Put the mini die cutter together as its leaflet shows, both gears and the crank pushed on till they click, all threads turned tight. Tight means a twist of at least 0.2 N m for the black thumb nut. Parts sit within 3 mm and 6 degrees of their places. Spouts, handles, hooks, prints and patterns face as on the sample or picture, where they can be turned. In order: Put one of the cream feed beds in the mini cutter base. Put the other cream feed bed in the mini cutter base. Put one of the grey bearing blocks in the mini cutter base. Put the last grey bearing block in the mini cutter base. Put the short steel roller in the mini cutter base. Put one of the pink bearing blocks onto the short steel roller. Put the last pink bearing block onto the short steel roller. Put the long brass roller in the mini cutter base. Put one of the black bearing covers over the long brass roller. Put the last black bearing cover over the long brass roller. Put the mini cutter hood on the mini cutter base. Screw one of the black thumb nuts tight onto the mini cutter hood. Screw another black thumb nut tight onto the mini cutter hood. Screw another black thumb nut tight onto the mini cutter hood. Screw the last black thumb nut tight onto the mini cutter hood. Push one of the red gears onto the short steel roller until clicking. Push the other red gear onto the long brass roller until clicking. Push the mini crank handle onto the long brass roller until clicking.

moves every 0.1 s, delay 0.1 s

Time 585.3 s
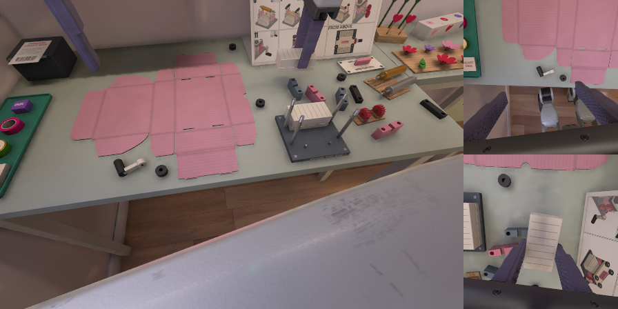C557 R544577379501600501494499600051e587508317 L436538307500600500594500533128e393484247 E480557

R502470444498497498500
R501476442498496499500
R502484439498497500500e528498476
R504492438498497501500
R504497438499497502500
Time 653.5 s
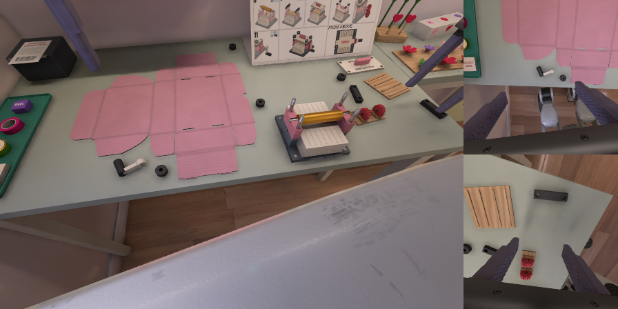C557 R617582347479597494530501405082e628534278 L436538307500600500594500533128e393484247 E480557

R539516510500498498500
R526511507
R513506505
hold
R501500501500499499500
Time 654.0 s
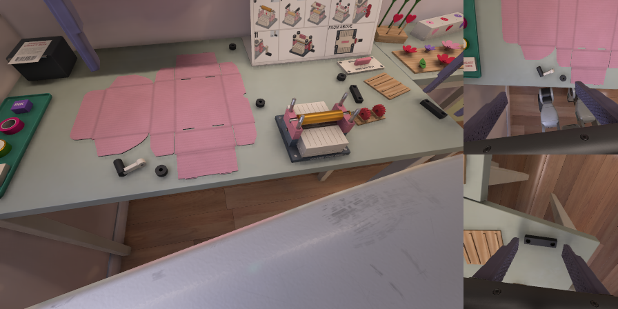C557 R635590351480598493533500406082e625530285 L436538307500600500594500533128e393484247 E481557

hold
hold
R499507500
R498513500
R498514499
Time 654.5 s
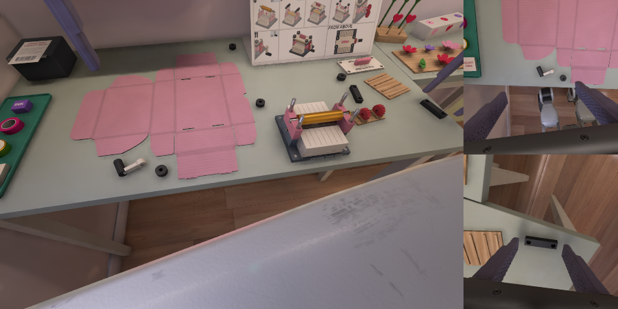C557 R635591352480598493534500406082e625530285 L436538307500600500594500533128e393484247 E480557

R499511499
R499506499
hold
hold
R500500500500501500460
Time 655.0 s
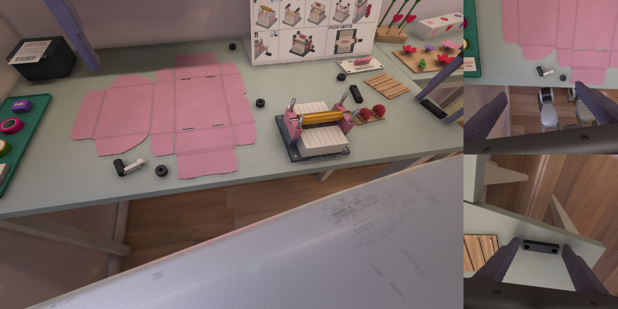C557 R634595351480598493534500406082e625531284 L436538307500600500594500533128e393484247 E480557

R500500500500501500460
R500500500500500500460
R500500500500500500460
R500500500500500500490
R500500500500500500490
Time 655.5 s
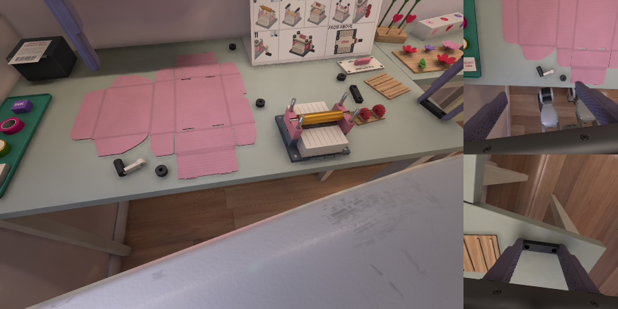C557 R634595351480598493533500406065e625531284 L436538307500600500594500533128e393484247 E480557

R500500500500500500490
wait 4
R500491500
R497482500
R485477496500501500500
R471476492500502500500
R459472489500503500500
